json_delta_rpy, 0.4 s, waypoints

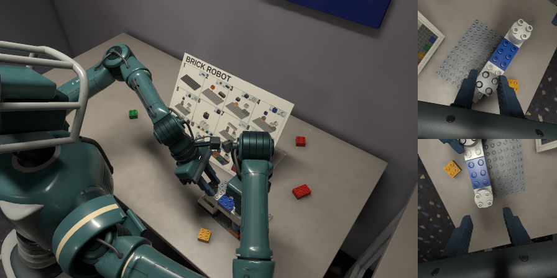R 363 -330 185, 0 0 -100, 99 12 0, 46. L 348 -218 142, 24 -47 -85, -87 -49 2, 30. Base. Camera 48 -581 856, 42 52 -74, 77 -64 -2

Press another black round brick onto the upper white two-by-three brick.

{"right": {"position": {"x": 0.4, "y": -0.4, "z": -0.5}}, "left": {"position": {"x": 0.6, "y": 0.8, "z": -1.0}, "rotation": {"roll": 0.2, "pitch": 0.3, "yaw": 0.0}, "grip": 0.38}}
